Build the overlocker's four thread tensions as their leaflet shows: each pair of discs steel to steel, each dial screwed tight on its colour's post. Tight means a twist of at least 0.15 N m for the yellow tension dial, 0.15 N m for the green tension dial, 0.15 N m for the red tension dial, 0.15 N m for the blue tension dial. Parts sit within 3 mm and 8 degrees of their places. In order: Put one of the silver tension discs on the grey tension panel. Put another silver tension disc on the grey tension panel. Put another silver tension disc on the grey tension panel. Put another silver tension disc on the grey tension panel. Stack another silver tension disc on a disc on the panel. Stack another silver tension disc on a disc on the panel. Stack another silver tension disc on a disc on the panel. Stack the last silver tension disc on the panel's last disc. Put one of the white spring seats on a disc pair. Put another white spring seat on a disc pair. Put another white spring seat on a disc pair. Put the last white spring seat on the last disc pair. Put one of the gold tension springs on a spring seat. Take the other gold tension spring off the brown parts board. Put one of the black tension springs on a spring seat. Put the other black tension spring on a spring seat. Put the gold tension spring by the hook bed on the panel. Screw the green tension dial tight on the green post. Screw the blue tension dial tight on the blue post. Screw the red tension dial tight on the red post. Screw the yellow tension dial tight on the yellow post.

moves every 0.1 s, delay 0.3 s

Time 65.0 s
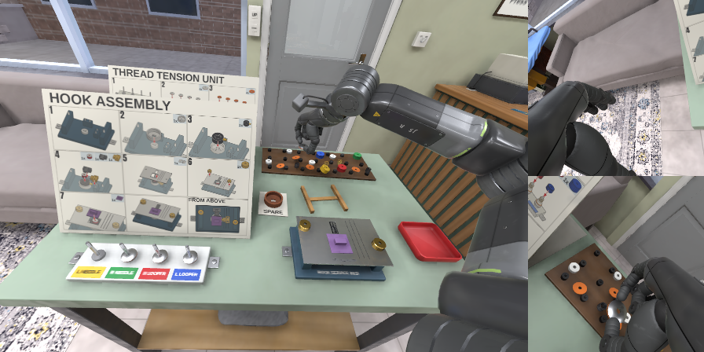C540 R537569366499600501472498596013t517528606i517566607m506545567r490541559l478541554e613539304 L379523260500600500548500412096t515512623i521394624m504394625r487393622l472396602e375532187 E471532

R476481442
R466487446
R458491450e469459515
R451496455e458452517
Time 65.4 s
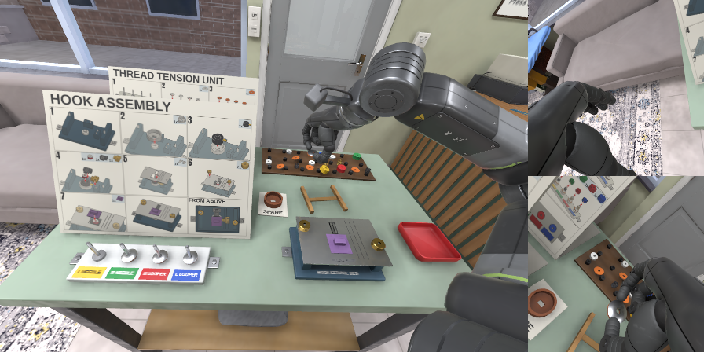C540 R533559341499600502472498596013t517528606i517566607m506545567r490541559l478541554e613536303 L379524260500600500548500412096t515512623i521394624m504394625r487393622l472396602e375532187 E471532

R447501460e448452518
R443505466e438456517
R441508471e431461514
R441511476e429470510
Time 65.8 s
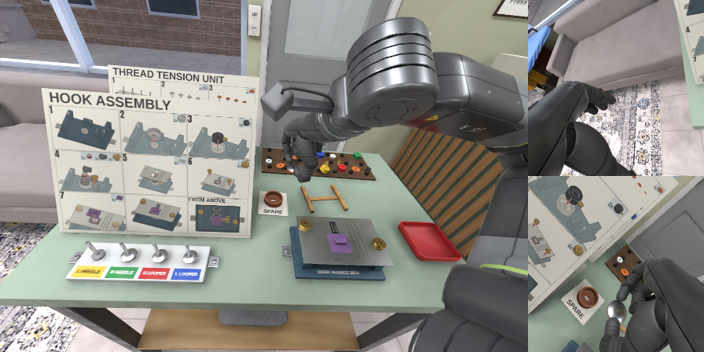C540 R515556321500600501472499596013t517528606i517566607m506545567r490541559l478541554e596517310 L379523260500600500548500412096t515512623i521394624m504394625r487393622l472396602e375532187 E471532

R440512479e427477506
R439515482e426486503
R440516485e429492499
R440518487e432499496
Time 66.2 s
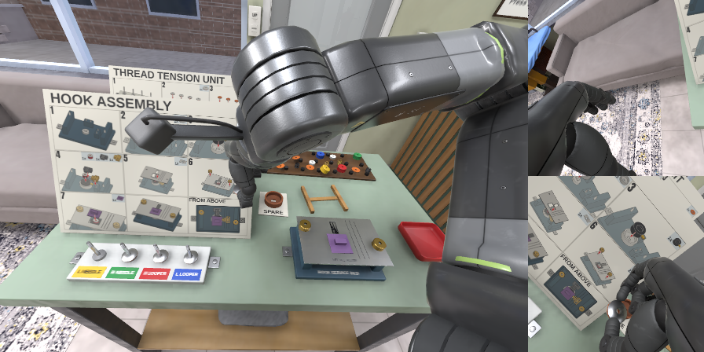C540 R489560309501600501472499596013t517528606i517566607m506545567r490541559l478541554e566503315 L379524260500600500548500412096t515512623i521394624m504394625r487393622l472396602e375532187 E471532

R441518489e435505493
R441520491e438511491
R441521493e441515488
R446521495
